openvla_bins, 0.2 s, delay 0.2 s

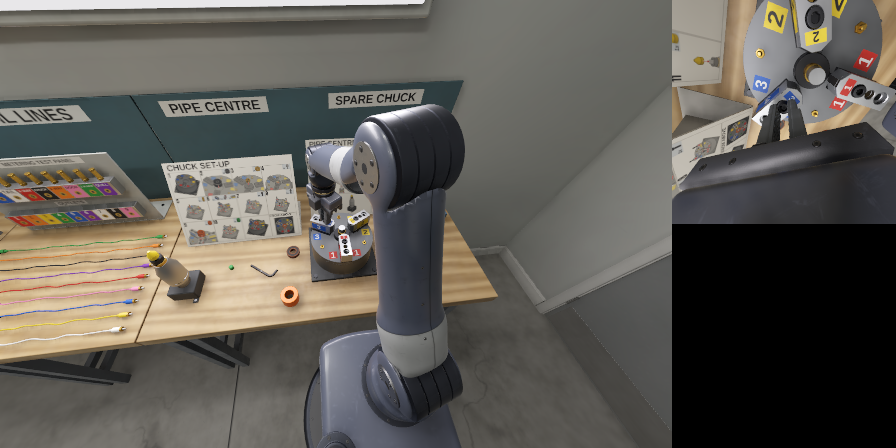R -35 -17 726, 0 65 76, 66 57 -49, 14. Base. Head -5 50. Camera 699, 0 -64 -77

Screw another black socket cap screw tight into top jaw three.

128 128 128 129 188 197 1 128 128 128 128 128
